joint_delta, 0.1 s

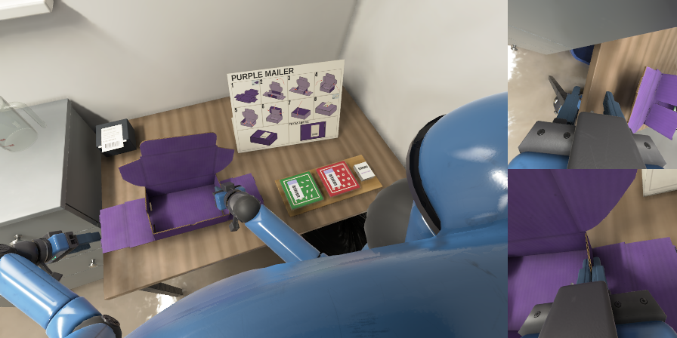R joints -23 -15 107 -10 -46 32, 476 -75 815, 71 17 -68, 1 -97 -24, 6. L joints 36 12 84 33 -102 -29, 481 359 818, 22 -50 -84, -3 -86 51, 46. Torso joints 689. Base. Camera 90 -28 1599, 46 -21 -86, -42 -91 0

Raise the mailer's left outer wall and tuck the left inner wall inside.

R503503492506499502494 L499501499498502501500 B500500500
